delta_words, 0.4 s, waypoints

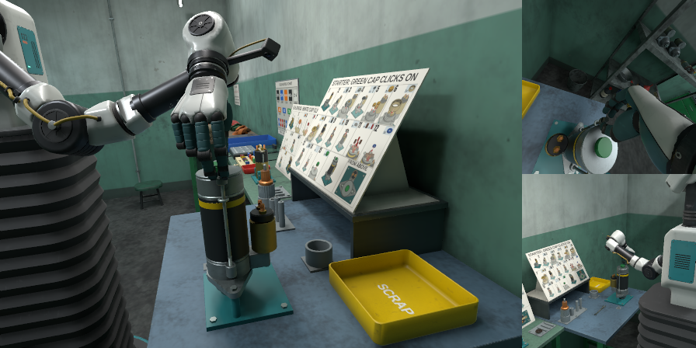R -68 109 467, 3 100 -1, -8 -1 -100, 16, tips 15 31 124, 24 63 125, 6 63 125, -10 40 66, -22 39 60. Base. Camera 361, -2 25 97, 100 7 0

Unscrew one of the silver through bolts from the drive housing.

R down 1 tipaway 0 close 14t500508500i500493500m500491500r500500500l500500500 B500500500
